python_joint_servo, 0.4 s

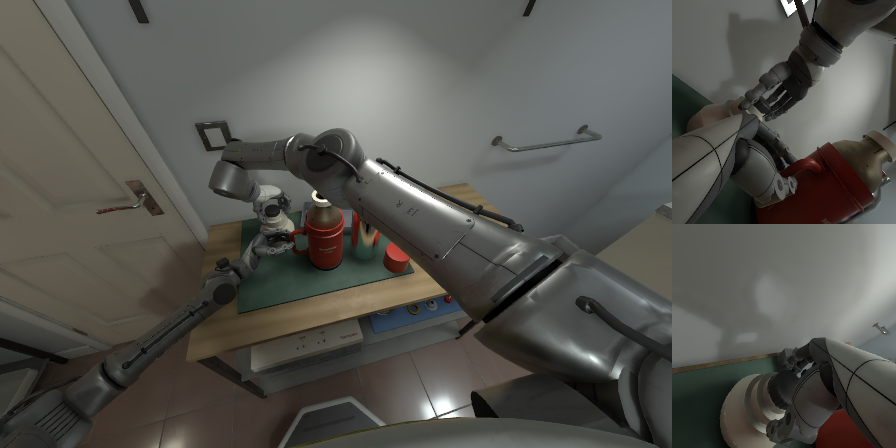R joints 96 -1 -106 32 -98 78 -76, 731 91 965, 0 0 -100, 68 -74 0, 70, tips 12 9 134, 26 96 135, 7 96 136, -11 89 132. L joints 20 39 -45 107 78 -2 54, 602 38 964, 1 -100 0, -100 -1 0, 17, tips 16 -32 133, 25 -65 135, 7 -66 135, -11 -65 131. Torso joints 797. Base. Head -11 46. Camera 136 -13 1497, 68 -14 -72, -19 -98 0
right.servo_j([1.677, -0.011, -1.849, 0.567, -1.711, 1.367, -1.325])
right.gripper.move(0.070)
right.move_thumb(0.012, 0.009, 0.134)
right.move_index(0.026, 0.096, 0.135)
right.move_middle(0.007, 0.096, 0.136)
right.move_ring(-0.011, 0.089, 0.132)
left.servo_j([0.356, 0.683, -0.793, 1.873, 1.357, -0.029, 0.937])
left.gripper.move(0.017)
left.move_thumb(0.016, -0.032, 0.133)
left.move_index(0.025, -0.065, 0.135)
left.move_middle(0.007, -0.066, 0.135)
left.move_ring(-0.011, -0.065, 0.131)
torso.move(0.797)
base.move(0.000, 0.000, 0.000)
head.move(-0.196, 0.797)

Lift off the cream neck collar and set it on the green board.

right.servo_j([1.814, 0.159, -1.810, 0.846, -1.673, 1.446, -1.253])
right.gripper.move(0.087)
right.move_thumb(0.010, 0.001, 0.134)
right.move_index(0.025, 0.103, 0.135)
right.move_middle(0.007, 0.105, 0.136)
right.move_ring(-0.011, 0.101, 0.132)
left.servo_j([0.355, 0.682, -0.792, 1.873, 1.356, -0.030, 0.937])
left.gripper.move(0.031)
left.move_thumb(0.014, -0.027, 0.134)
left.move_index(0.025, -0.074, 0.135)
left.move_middle(0.007, -0.073, 0.135)
left.move_ring(-0.011, -0.075, 0.131)
head.move(-0.195, 0.796)
